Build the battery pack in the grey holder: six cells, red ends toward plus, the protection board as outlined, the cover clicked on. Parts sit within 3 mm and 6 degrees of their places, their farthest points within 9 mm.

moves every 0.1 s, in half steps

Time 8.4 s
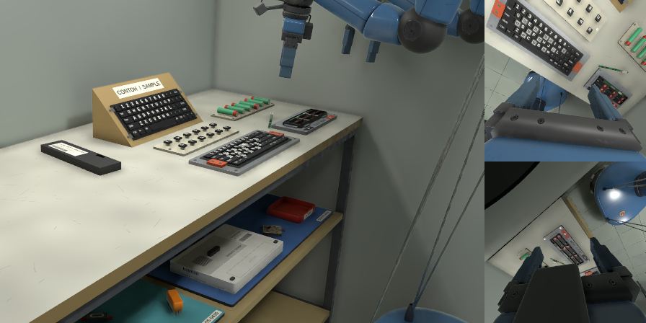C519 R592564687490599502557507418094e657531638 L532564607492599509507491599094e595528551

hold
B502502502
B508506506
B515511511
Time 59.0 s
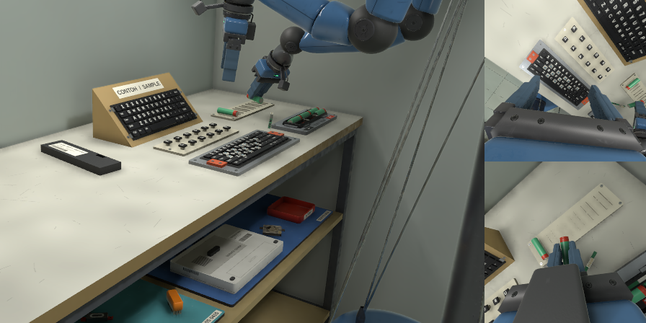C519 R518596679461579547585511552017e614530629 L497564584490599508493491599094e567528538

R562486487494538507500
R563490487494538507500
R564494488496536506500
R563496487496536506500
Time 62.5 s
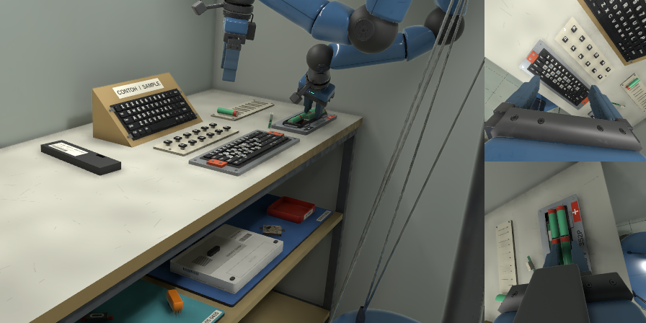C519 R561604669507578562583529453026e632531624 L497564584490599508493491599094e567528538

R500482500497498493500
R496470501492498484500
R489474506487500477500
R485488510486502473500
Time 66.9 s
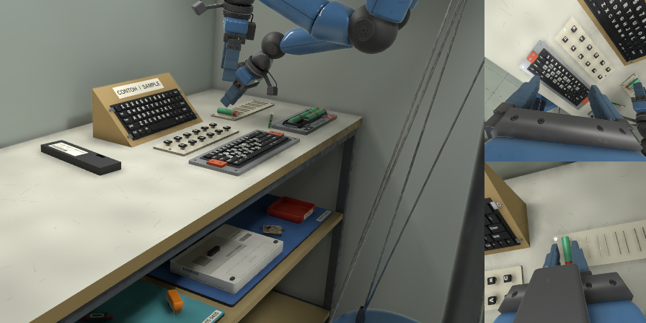C519 R496602672447580529549500587026e599526633 L497564584490599508493491599094e567528538

hold
hold
R498508501
R494520502
R494524502
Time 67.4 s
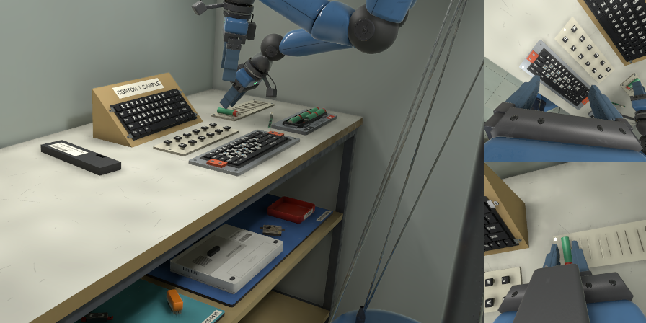C519 R496604672447580529549500587026e597526634 L497564584490599508493491599094e567528538

R498522501
R500514500
R500504500
hold
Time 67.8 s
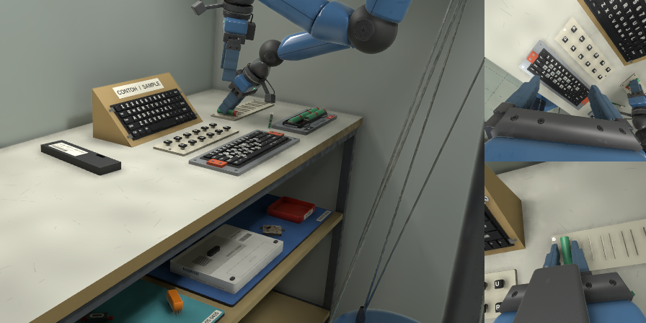C519 R495607673448580529549500587026e595525635 L497564584490599508493491599094e567528538

R500498500502500499487
hold
hold
hold
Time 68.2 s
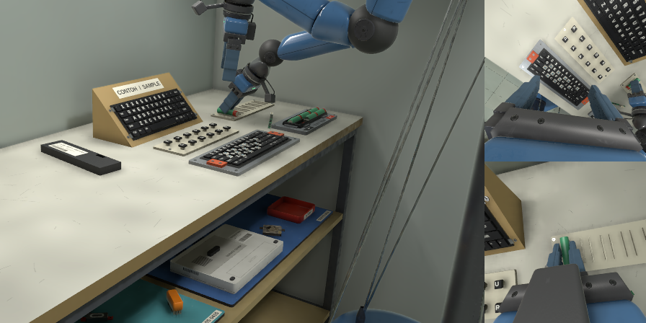C519 R495607673448580530549499587017e595525635 L497564584490599508493491599094e567528538

hold
hold
R502498499500498500494
R502492499500494500500
R502486499502490499500
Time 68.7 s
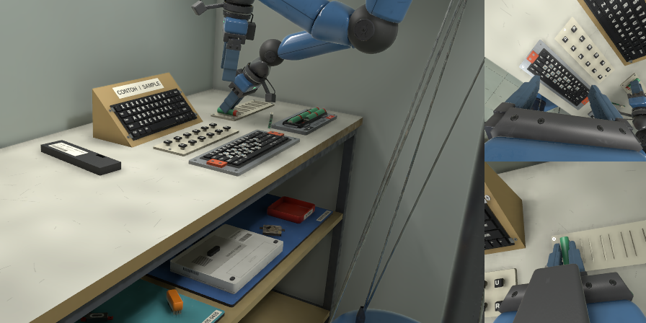C519 R495606672447580529547499588017e596525634 L497564584490599508493491599094e567528538

R509478495504482500500
R516472492506472500500
R527470487506466500500
R535472485507464502500
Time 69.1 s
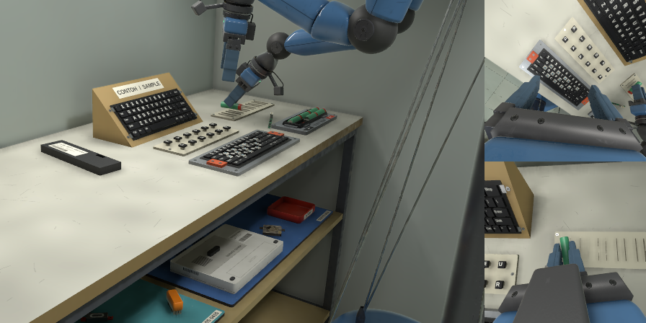C519 R499601671443579521529496595017e604528633 L497564584491599508493491599094e567528538

R542476482509464501500
R545480479508464499500
R549482477508464499500
R554486478508464499500
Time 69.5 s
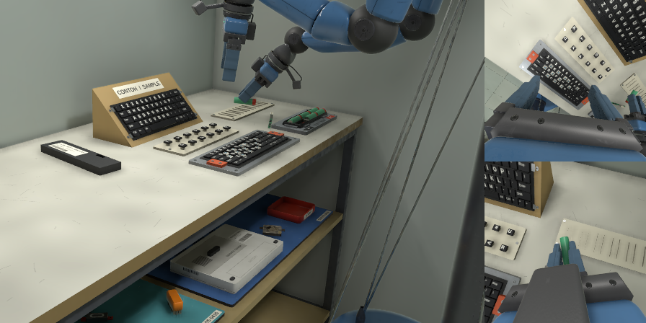C519 R509596666438578510502490599017e616531630 L497564584490599508493491599094e567528538

R556488479508464499500
R557490476509462501500
R557492476509462501500
R559496475508464499500
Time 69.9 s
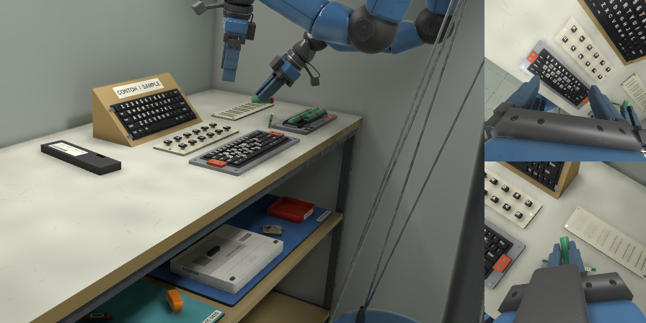C519 R522594661437578497475483595017e627531625 L497564584490599508493491599094e567528538

R559498475508464499500
R558498478508464499500
R556500479508462499500
R556504479508462499500
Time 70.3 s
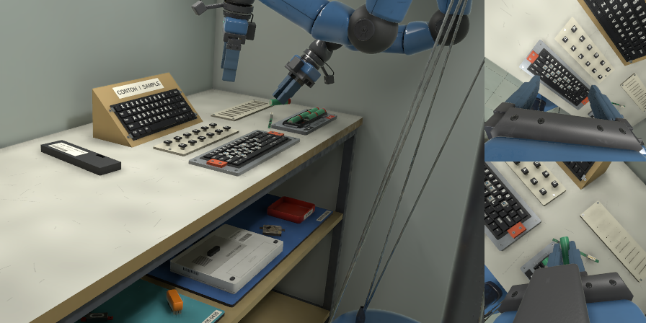C519 R534594656441579485450478584017e634531620 L497564584490599508493491599094e567528538

R552506480508464499500
R550508481508464499500
R544512481508464499500
R539514483508464499500
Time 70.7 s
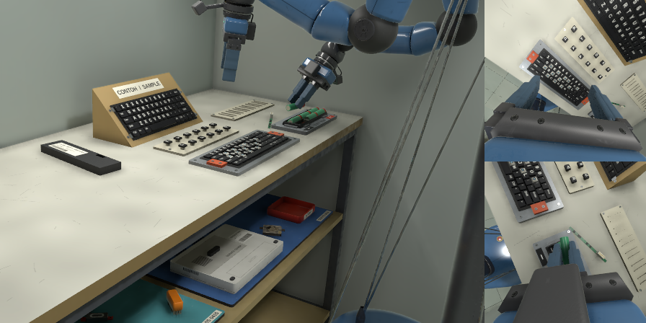C519 R545596652446580474429474565017e637531617 L497564584490599508493491599094e567528538

R530514489508466499500
R522516491506468500500
R512516498504478499500
R504514500504488499500
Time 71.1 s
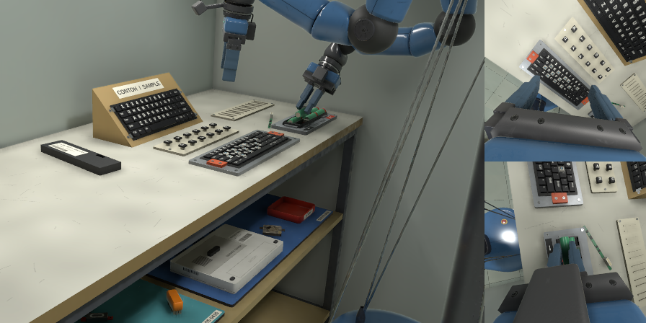C519 R550599650453582467416471546017e635531618 L497564584490599508493491599094e567528538

R502516499502494499500
R501516497
hold
hold
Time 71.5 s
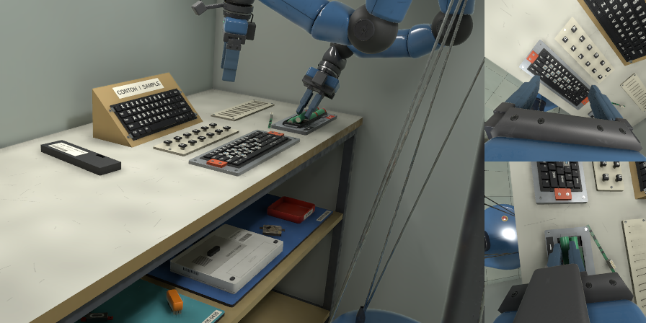C519 R551602650455582466415471544017e635531618 L497564584490599508493491599094e567528538

hold
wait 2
R501502502
R501504502
R500506500
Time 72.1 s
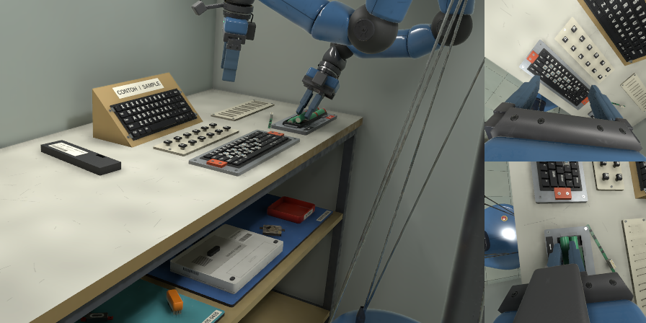C519 R551603650455582466415471544017e634531619 L497564584490599508493491599094e567528538

R500508500
R499506498497500503500
R499504498493500505500
R500502500489500506500
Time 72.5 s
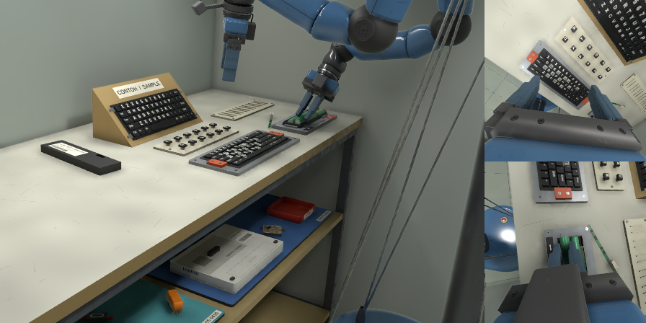C519 R550604650453581464415471544017e634531619 L497564584490599508493491599094e567528538

R501500502489500506510
R501500502493500503509
hold
hold
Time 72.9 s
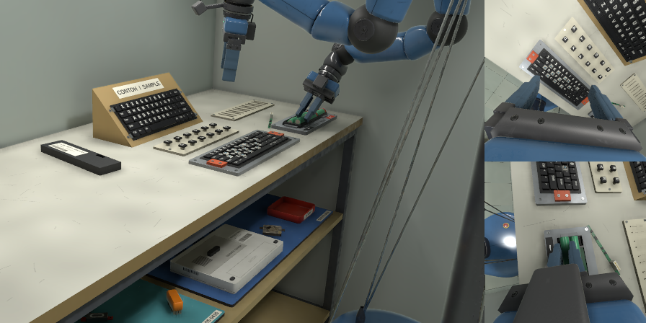C519 R551604650451577459416471546017e632531620 L497564584490599508493491599094e567528538

hold
hold
R500496500
R500484500497500493500
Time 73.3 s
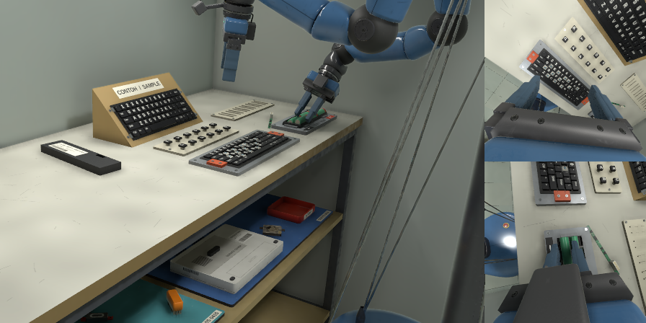C519 R551604650452577459416472546026e632531620 L497564584490599508493491599094e567528538

R498472501492500486500
R489476506487500477500
R484488508485500472500
R480498510486500473500
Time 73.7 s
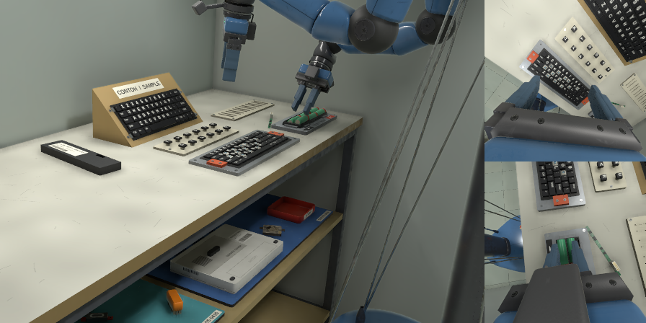C519 R548599651466581452413491548026e627531626 L497564584490599508493491599094e567528538

R481508512488500479500
R488516507493500488500
R496522501
R500524500
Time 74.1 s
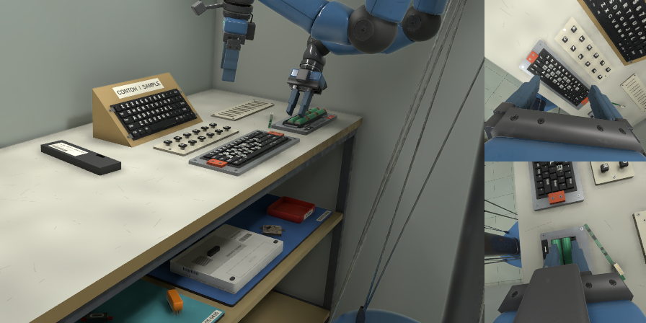C519 R546603652472581448412500548026e619531632 L497564584490599508493491599094e567528538

R500524500
R503524501
hold
hold
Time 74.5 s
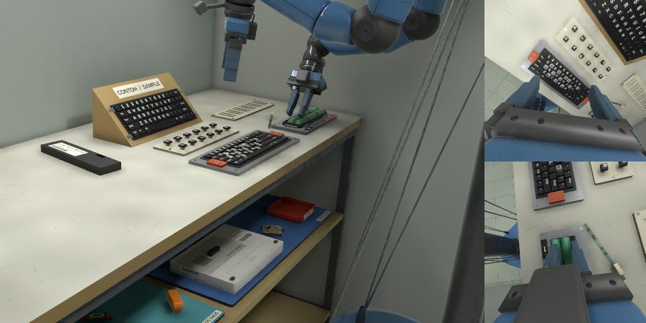C519 R546603653472580448413501548026e618530633 L497564583490599508493491599094e567528538

hold
R501516497503504501500
R500510500503510501508
R495498504503520501500
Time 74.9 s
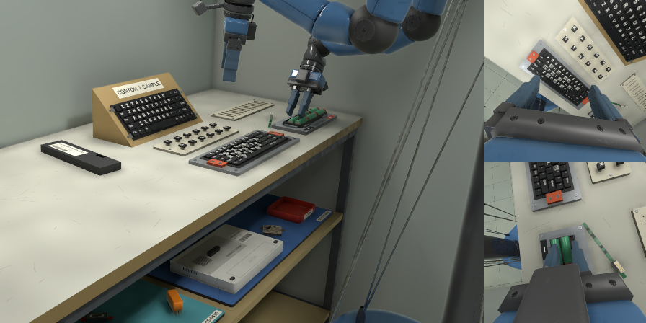C519 R545603653470580449415502553029e619531633 L497564584490599508493491599094e567528538

R489488511503528501500
R484478519503534503500
R481476524503536501500
R479480529502536499500
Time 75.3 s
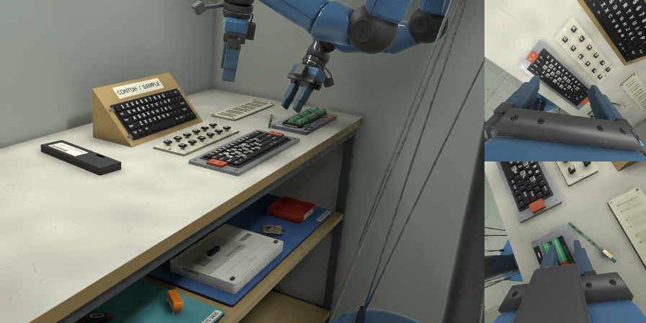C519 R542599658458581459431501573034e623531629 L497564584490599508493491599094e567528538

R476486533500536500500
R475492535500538500500
R475494535500538500500
R475496535502536499500
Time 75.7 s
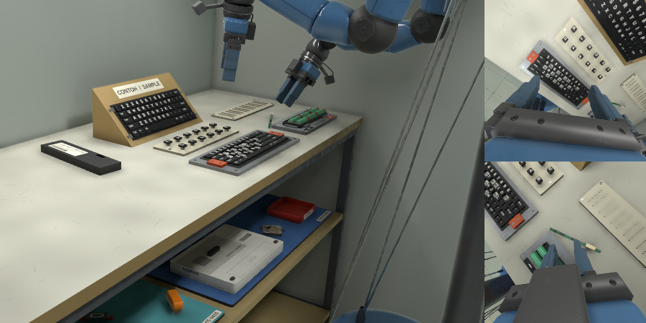C519 R536597665449581473454501589034e624531628 L497564584490599508493491599094e567528538

R476498537502536499500
R477500535501536502500
R478502532500538500500
R480506531502538499500
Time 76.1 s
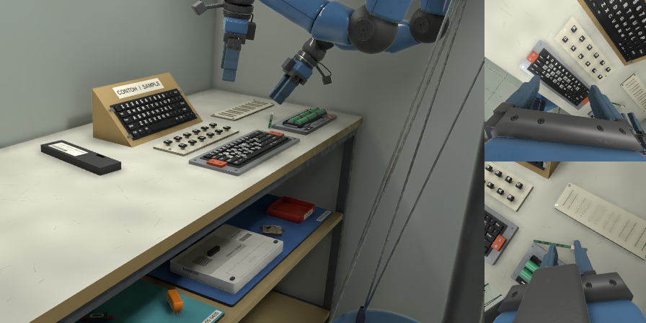C519 R531598673443582489481501598034e623531629 L497564584490599508493491599094e567528538

R481508529502536499500
R487510522500534500500
R489510517500532500500
R495512508500522500500
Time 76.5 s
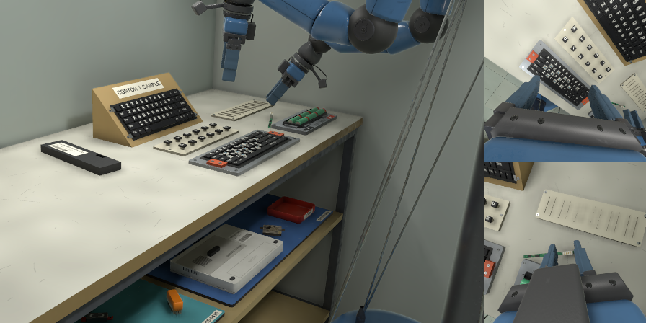C519 R528600677443582503506500600034e623531628 L497564584490599508493491599094e567528538

R499514503500514500500
R503516501
R503514501
R500508500
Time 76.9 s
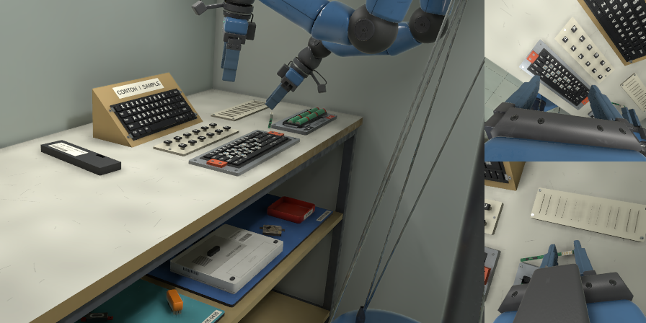C519 R528603678443582505510500600034e623531628 L497564584490599508493491599094e567528538

hold
R500500500
hold
R500502500
R500510500
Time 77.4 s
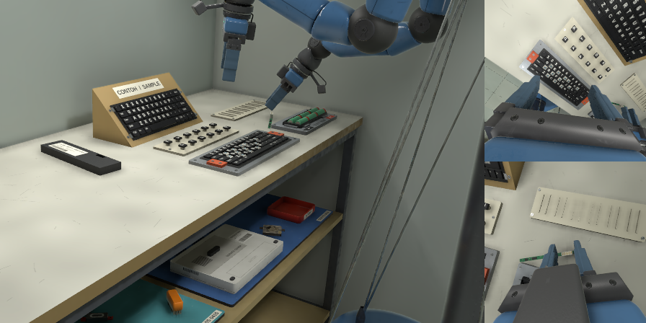C519 R528604678443582505510500600034e623531628 L497564584490599508493491599094e567528538

R499520498
R499524498
R500522500502500499500
R500514500
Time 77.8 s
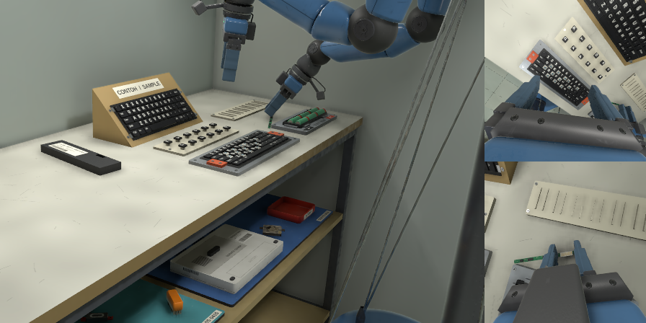C519 R528609678443582506510500600034e621531629 L497564584490599508493491599094e567528538

hold
hold
R502498499500500500484
hold
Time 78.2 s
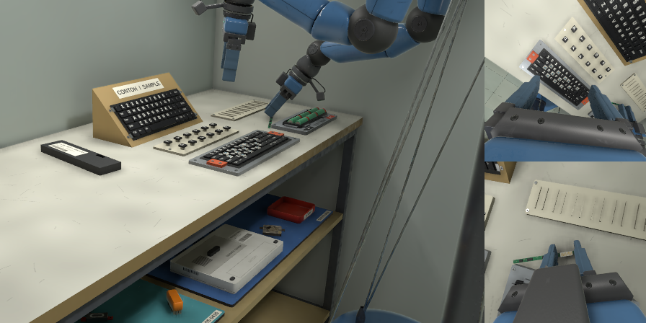C519 R528609677443582506510499600034e621531630 L497564584490599508493491599094e567528538

R500500500
hold
hold
hold
R500498500500502500495
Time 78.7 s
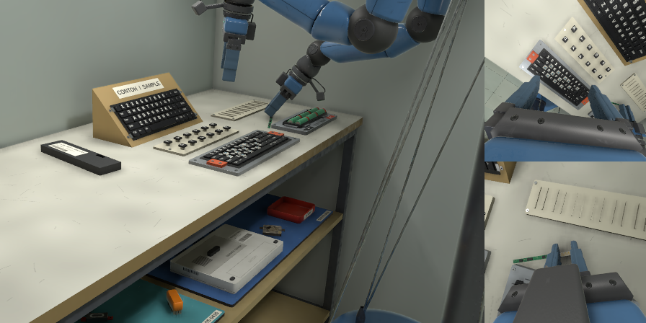C519 R528609678443582506510500599023e621531630 L497564584490599508493491599094e567528538

R502486499499504498500
R507470502499506496500
R528450506497514493500
R551438511496524489500
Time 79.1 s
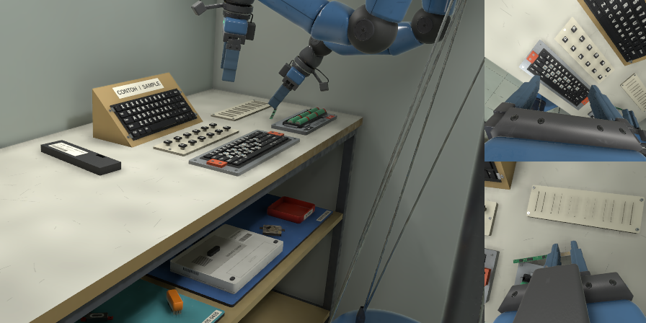C519 R532601679447584509518501598023e624531627 L497564584491599508493491599094e567528538

R575448512495530487500
R591468515494532485500
R587494516494532485500
R570514516494530485500
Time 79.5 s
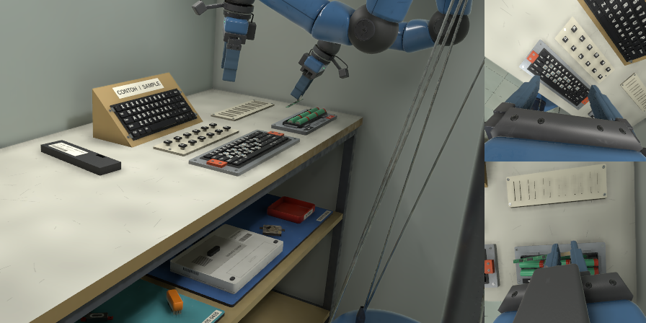C519 R550596681460590517541502591023e633531620 L497564584490599508493491599094e567528538

R543526512496522489500
R519528506497512493500
R506524500499506496500
R502516499
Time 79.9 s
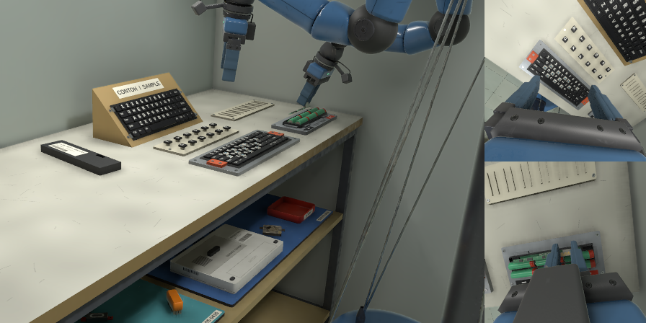C519 R554601683465592518549501587023e633531620 L497564584490599508493491599094e567528538

R500510500
R500502500
hold
hold
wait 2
